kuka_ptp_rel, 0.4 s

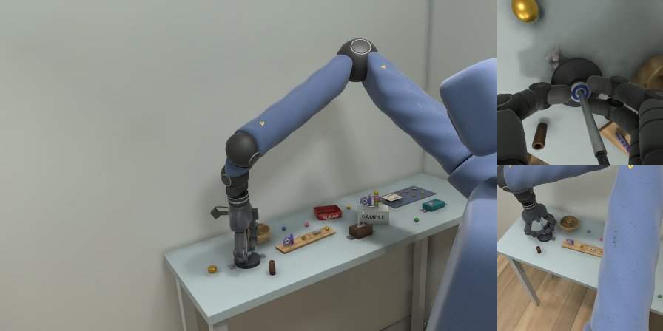R joints 130 10 -121 107 -66 27 -120, 707 19 881, 8 -13 -99, 50 -85 15, 17, tips 0 -22 158, 15 17 160, -15 17 160. Torso joints 458. Camera -82 794 1505, 66 -68 -30, -73 -67 -8

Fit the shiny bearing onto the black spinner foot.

PTP_REL {A1 -0.18, A2 0.07, A3 0.13, A4 -0.11, A5 -0.20, A6 0.11, A7 1.14}
GRIP(18.6)
SET_thumb({thumb_x 0.0, thumb_y -4.3, thumb_z 1.4})
SET_index({index_x 0.0, index_y 6.5, index_z 1.8})
SET_middle({middle_x 0.0, middle_y 7.1, middle_z 3.3})
